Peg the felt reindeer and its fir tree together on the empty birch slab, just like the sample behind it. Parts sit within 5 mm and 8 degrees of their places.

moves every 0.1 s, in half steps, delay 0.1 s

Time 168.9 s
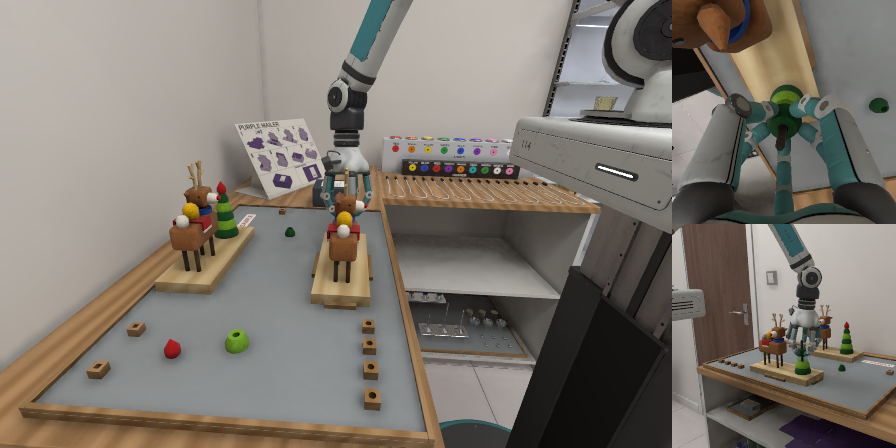C523 R504570424502599487481513597035t500476646i523492646m515521646r485521646l476492646e547422399

R502520500
hold
hold
hold
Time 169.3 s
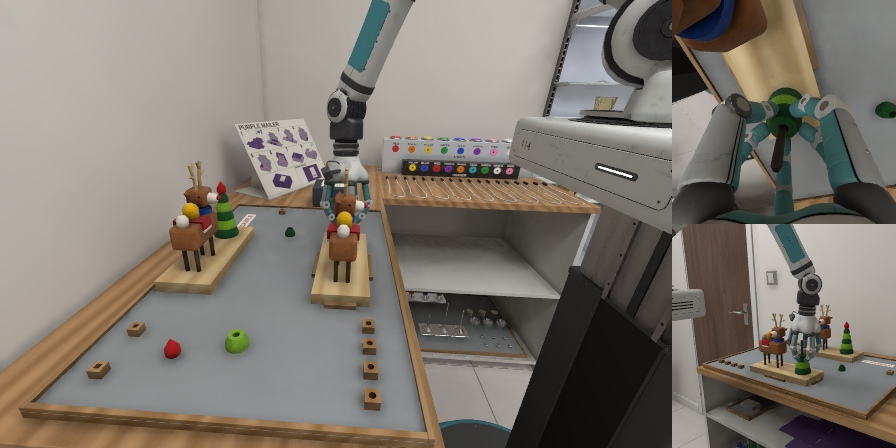C523 R504572424502599487481513597035t500476646i523492646m515521646r485521646l476492646e546424400

Rt500507496i490503495m493490494r507491495l511504494
Rt500502499i497501499m498496499r502497499l504501499
Rt500499500i501500500m500501500r500501500l499500500
Rm500501500
R502500498m500501500r500501500
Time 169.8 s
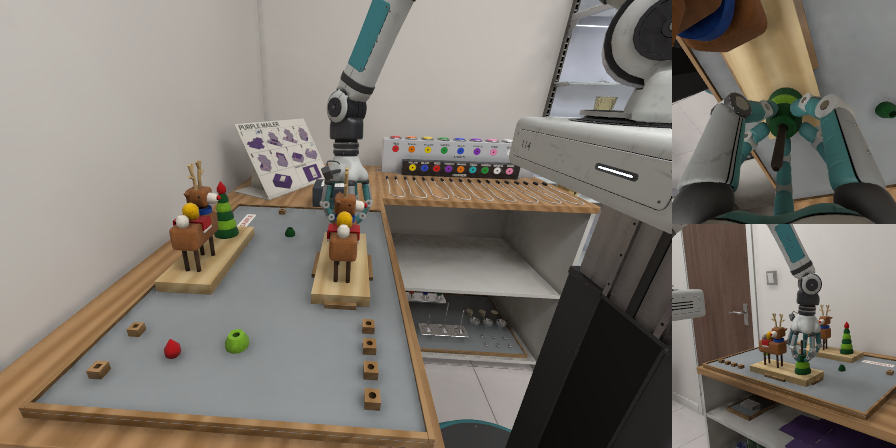C523 R504572424502599487481513597038t500474647i525492647m516522647r484523646l475492647e546424400

Rt500499500i500500499r499501500l499500500
Rt500497500i503499500m502502500r498502500l497499500
Rt500492500i507498500m504506500r496506500l493498500
Rt500492500i507498500m505507499r495506500l492498500
Rm503504500r497504500l495498500
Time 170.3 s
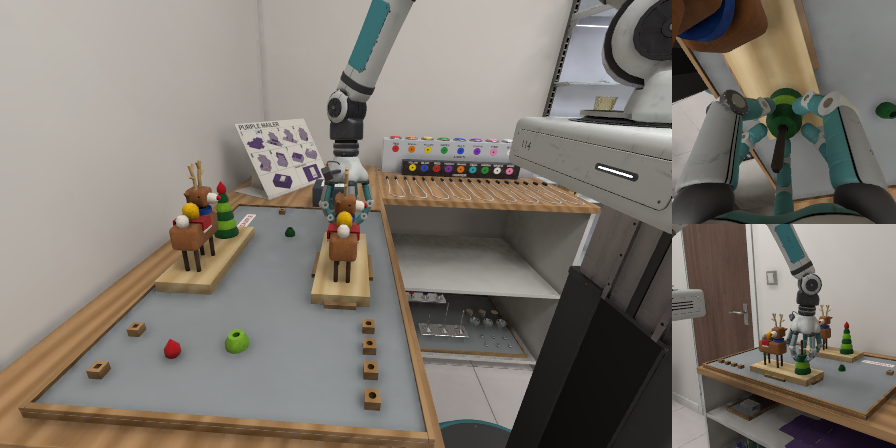C523 R504572424502599487481513597050t500468647i530490646m519527647r481527646l469490647e546424400

R502498500t500498500m501501500r499501500
hold
R502494500
R502476500
R502454498
